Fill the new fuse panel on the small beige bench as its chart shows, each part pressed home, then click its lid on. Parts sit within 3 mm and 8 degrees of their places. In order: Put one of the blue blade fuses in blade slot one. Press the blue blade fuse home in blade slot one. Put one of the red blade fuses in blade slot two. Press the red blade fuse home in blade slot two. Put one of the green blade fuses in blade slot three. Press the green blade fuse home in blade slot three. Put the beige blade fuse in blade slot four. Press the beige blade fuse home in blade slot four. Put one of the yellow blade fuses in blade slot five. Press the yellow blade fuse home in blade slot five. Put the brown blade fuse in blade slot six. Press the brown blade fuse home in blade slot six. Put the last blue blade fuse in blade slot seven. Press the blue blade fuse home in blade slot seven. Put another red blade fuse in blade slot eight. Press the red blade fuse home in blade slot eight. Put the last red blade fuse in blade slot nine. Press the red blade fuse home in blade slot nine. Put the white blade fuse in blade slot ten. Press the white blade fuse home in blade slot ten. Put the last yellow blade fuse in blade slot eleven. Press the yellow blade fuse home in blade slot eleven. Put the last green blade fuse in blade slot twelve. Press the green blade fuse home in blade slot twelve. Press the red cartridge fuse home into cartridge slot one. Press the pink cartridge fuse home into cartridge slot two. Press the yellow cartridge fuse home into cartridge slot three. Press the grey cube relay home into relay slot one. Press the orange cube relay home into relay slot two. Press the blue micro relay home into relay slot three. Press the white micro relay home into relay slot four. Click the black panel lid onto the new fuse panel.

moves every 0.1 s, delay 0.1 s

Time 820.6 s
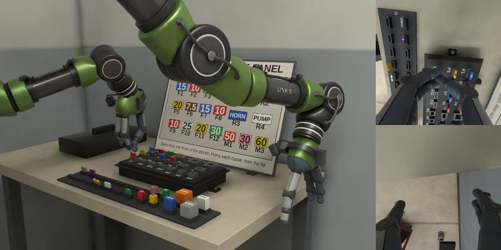C513 R561594457500600500565500576126t500425646i512574647m488574647e502510427 L462574515500600501562500578000t500502643i512497645m488497645e372535468

hold
Lt500505501i500495501
Li500498501
hold
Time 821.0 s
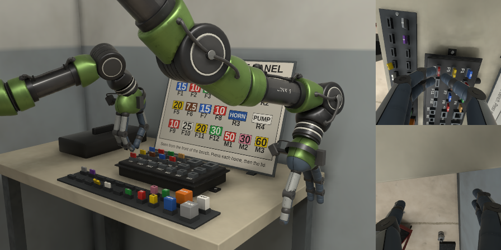C513 R561594457500600500565500576126t500425646i512574647m488574647e502510427 L462574515500600500562500578010t500514645i512487646m488487646e373535468

hold
L497500495
L495500489500499500500
L492500479499494500500
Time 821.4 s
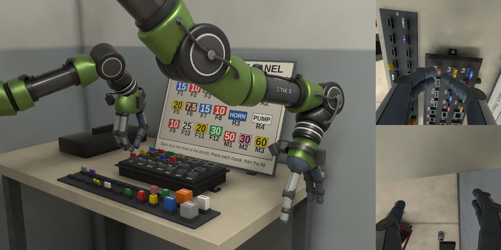C513 R560594457500600500565500576126t500425646i512574647m488574647e502510427 L462574514500600500562500578011t500514645i512486647m488486647e373535468

L489499470498489500500t500498500i500502500m500502500
L487499462497483500500t500498499i500503499m500502499
L486499458497480501500t500498500i500502500m500502500
L485499456496478501500t500498499i500502499m500502499
